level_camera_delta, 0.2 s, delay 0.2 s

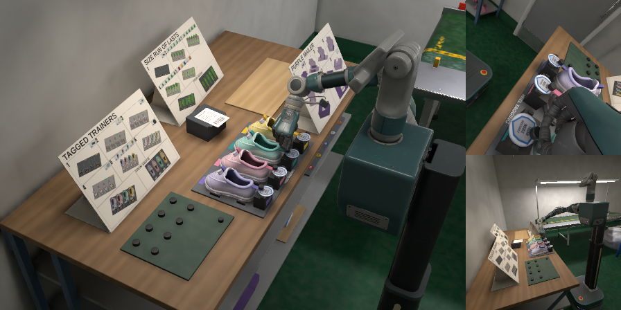R 199 1207 1467, -1 100 1, -47 0 -88, 0, tips 17 44 105, 19 53 107, 7 45 63, -10 43 56, -22 42 51. Base. Camera 2115, 0 65 76, 100 0 0

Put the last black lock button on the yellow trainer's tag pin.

R483491481t501489499i499509499m500498508r500498507l501498506 B500500500
